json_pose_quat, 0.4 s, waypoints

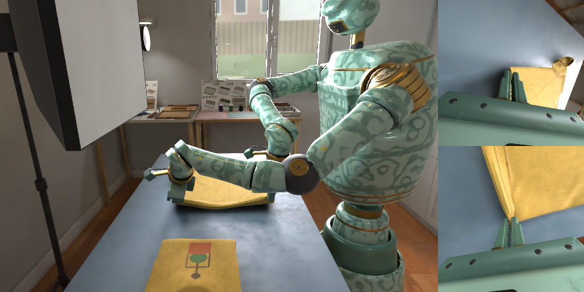R 355 136 48, 9 -12 -99, 0 -99 12, 5. L 651 142 46, 24 -51 -83, -5 -86 51, 4. Base. Camera 478 926 461, 4 -95 -30, -100 -4 -2
{"right": {"position": [0.355, 0.136, 0.048], "rotation": [0.061, 0.997, 0.001, 0.047], "gripper": 0.005}, "left": {"position": [0.651, 0.142, 0.046], "rotation": [0.267, 0.956, 0.008, 0.122], "gripper": 0.004}, "base": [0.000, 0.000, 0.000]}

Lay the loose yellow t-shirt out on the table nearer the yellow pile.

{"right": {"position": [0.355, 0.160, 0.030], "rotation": [0.043, 0.998, 0.001, 0.035], "gripper": 0.006}, "left": {"position": [0.651, 0.167, 0.029], "rotation": [0.254, 0.960, 0.008, 0.119], "gripper": 0.006}}
